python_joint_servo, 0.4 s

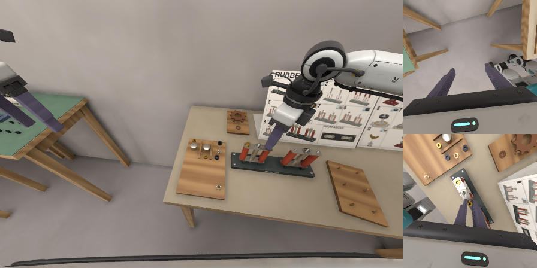R joints 103 54 -98 112 -82 90 -166, 422 -240 138, 0 0 -100, 68 -73 0, 15. L joints -34 114 41 91 110 -94 4, 434 453 229, 0 0 -100, -22 -98 0, 92. Torso joints 381. Base. Head -1 48. Camera 149 -1 498, 67 -1 -75, -2 -100 0
right.servo_j([1.790, 0.946, -1.702, 1.951, -1.432, 1.570, -2.896])
right.gripper.move(0.015)
left.servo_j([-0.602, 1.989, 0.722, 1.584, 1.913, -1.635, 0.065])
left.gripper.move(0.092)
torso.move(0.381)
base.move(0.000, 0.000, 0.000)
head.move(-0.016, 0.842)

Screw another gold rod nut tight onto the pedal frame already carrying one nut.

right.servo_j([1.799, 0.945, -1.724, 1.953, -1.433, 1.555, -2.822])
right.gripper.move(0.000)
left.servo_j([-0.602, 1.992, 0.722, 1.581, 1.915, -1.636, 0.065])
torso.move(0.380)
